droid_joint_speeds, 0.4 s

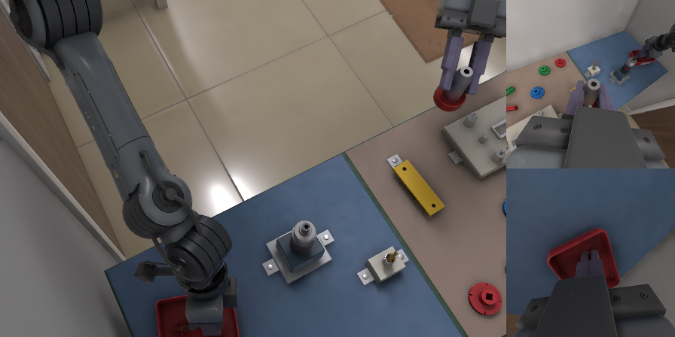R joints 17 19 -17 59 -17 -53 -33, 561 -346 25, 32 -14 -94, 83 -43 35, 4. L joints -9 24 -12 118 -38 -34 30, 463 112 260, 63 -53 -56, -64 -77 0, 24. Torso joints 601. Camera 697 -345 914, -36 19 -91, 47 88 0

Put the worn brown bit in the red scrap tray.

[0.00, 0.00, 0.00, 0.00, 0.00, 0.00, 0.00, 0.81, 0.00, 0.00, 0.00, 0.00, 0.00, 0.00, 0.00, 1.00, 0.000]
